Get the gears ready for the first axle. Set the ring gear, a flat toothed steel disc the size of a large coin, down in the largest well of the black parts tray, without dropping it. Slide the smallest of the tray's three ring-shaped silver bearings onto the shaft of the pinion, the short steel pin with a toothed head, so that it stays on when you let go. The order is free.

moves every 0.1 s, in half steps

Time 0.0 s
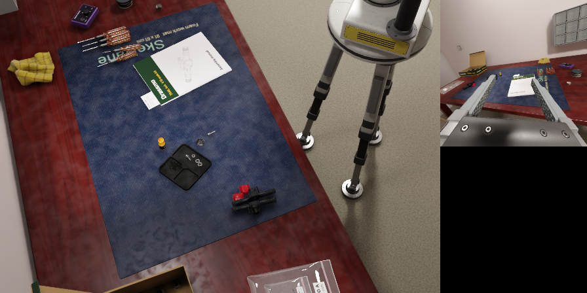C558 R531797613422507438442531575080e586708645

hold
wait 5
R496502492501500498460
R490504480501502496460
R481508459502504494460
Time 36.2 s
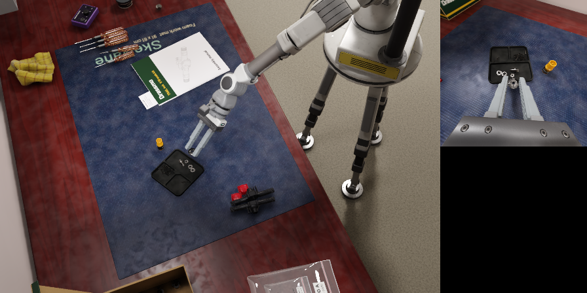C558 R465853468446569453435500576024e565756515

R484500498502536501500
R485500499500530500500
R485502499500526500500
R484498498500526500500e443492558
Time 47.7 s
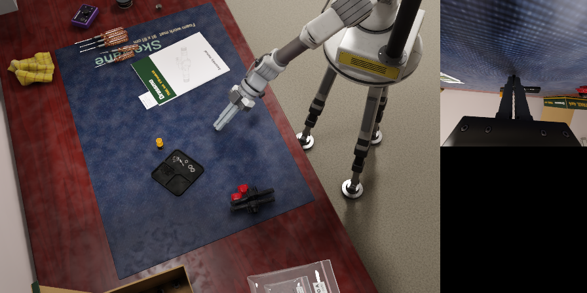C558 R485858493436566460553500415004e577748511

hold
hold
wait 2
R500500500500500500516
hold
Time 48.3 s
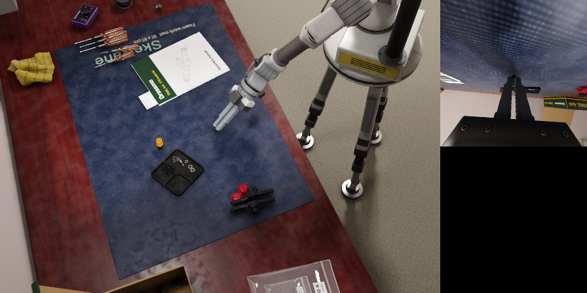C558 R485858493436566461553500415013e577748511

hold
hold
hold
R500494500
R502488501
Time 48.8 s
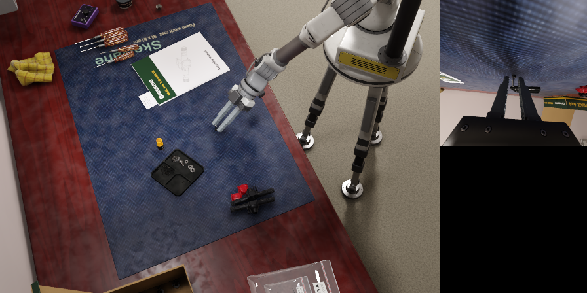C558 R485858493436566461553500415020e577748512

R505474504
R509464505
R509462505
R507472505
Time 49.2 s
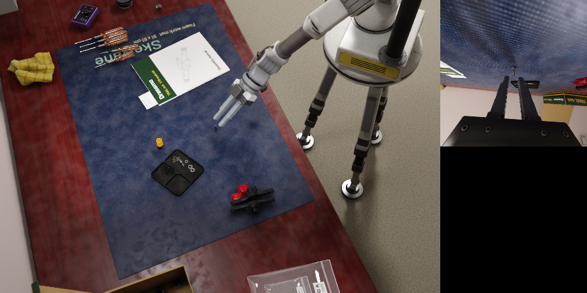C558 R486851494436566461553500415020e579742515

R504486501
R502494501
hold
hold
R500500500486512493500
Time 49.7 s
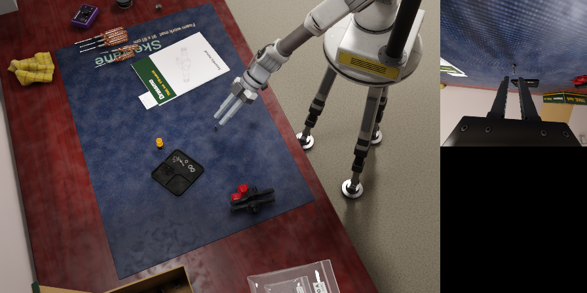C558 R487850494436566461552500415020e580740516

R500500500472528484500
R497500501453548470500e473482533
R498500499441562462500
R499500502435570457500
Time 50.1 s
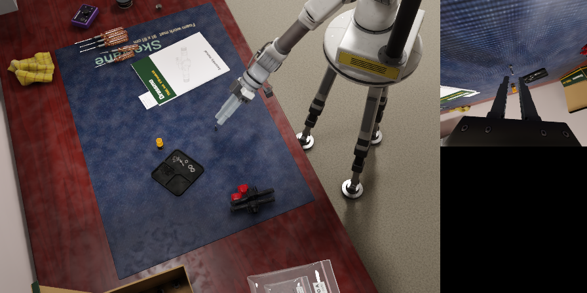C558 R486850494436566460516461409020e575737521

R500498500432570458500
R500500500432568458500
R500500500435568457500e467488545
R500500500435570457500
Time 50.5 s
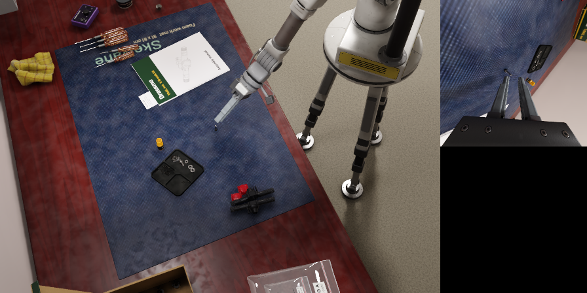C558 R486850495436566460467430436020e568734531

R501500498435568457500
R500500500432570458500
R499498502432570458500
R503500499433570457500
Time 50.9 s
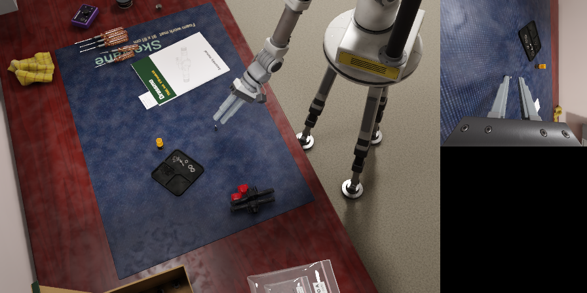C558 R487850495436566461427432506020e562732541

R500500500436566460500e472502543
R500500500446554466500
R500500500460540475494
R495500496476522485500
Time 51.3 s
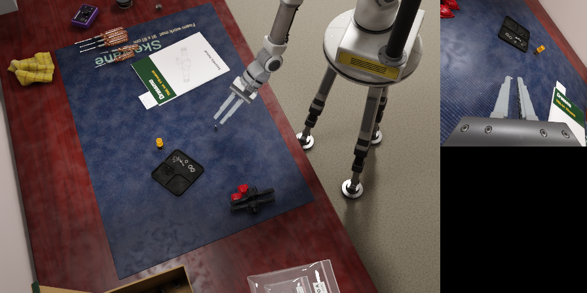C558 R487850495437566460425459552014e557733549

R490500486486508493500
R479500475486500497500
R471500462482498498500
R461498450474496495500
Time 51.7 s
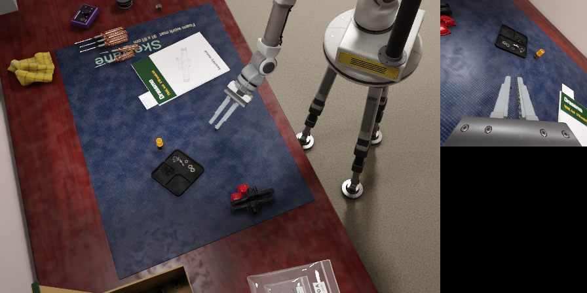C558 R482850489438563454424467557014e552736553

R452498438469496493500e444554544
R445496435467496492500e439568546
R447498430465494492500e438580548
R447498436465496492500e441590553
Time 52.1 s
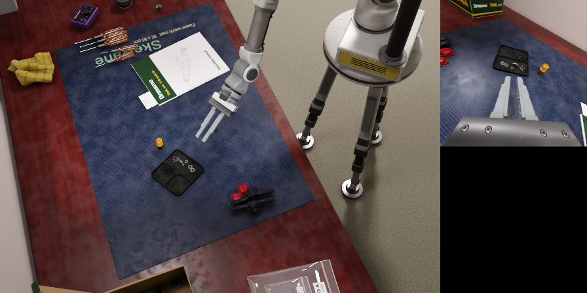C558 R471849475443554438421485560014e540749561

R453500443467496492500e446596549
R463500455472496494500
R474506467480498497500
R479518471487498500500
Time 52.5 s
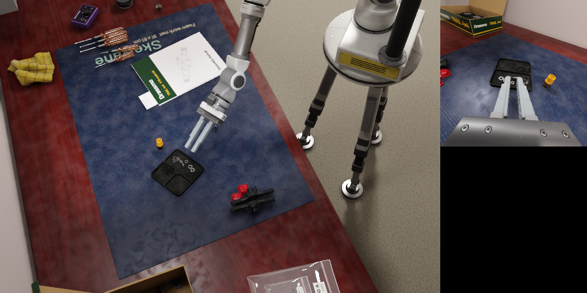C558 R464850467446545429420498560014e532765569

R480526472
R482526479e489550496
R490518486498500499500
R494512494
